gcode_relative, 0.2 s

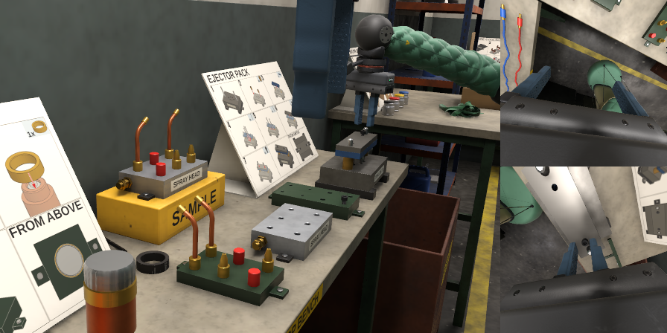R 525 -473 155, 0 0 -100, 91 -42 0, 23. L 514 451 352, 0 0 -100, 0 -100 0, 110. Camera 465 835 403, 24 -93 -28, -96 -27 4

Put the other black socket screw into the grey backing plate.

T1 G91 G1 X2.1 Y27.8 Z7.3 A0.1 B-0.1 C3.3 S27.7
T2 G91 G1 X0.1 Y-0.1 Z0.0
